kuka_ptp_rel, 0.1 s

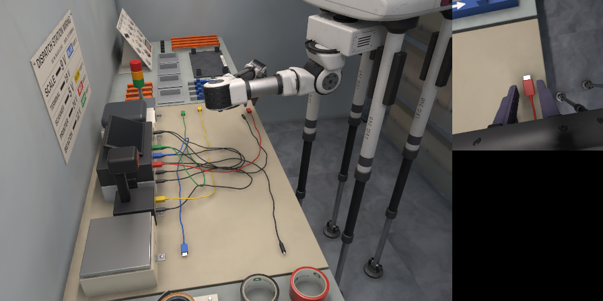R joints 9 88 103 139 -59 -65 -49, 275 -399 867, -11 -42 -90, -96 26 0, 30. Torso joints 660. Base. Camera 1072 865 1649, -38 -72 -57, -88 48 -2

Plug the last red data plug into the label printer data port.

PTP_REL {A1 -0.08, A2 -0.33, A3 0.98, A4 -0.15, A5 1.13, A6 0.62, A7 0.12}
SET_torso({t1 -0.9})
